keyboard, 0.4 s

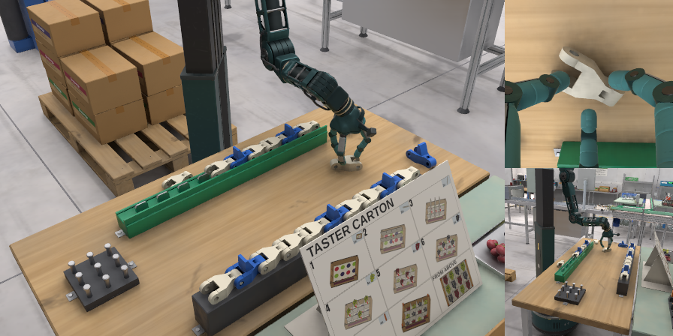R 244 873 1239, 4 100 0, -99 4 -10, 46, tips 0 -31 152, 27 16 152, -27 16 153. Base. Camera 921, -2 59 81, 100 4 0

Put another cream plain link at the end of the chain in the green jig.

> f13
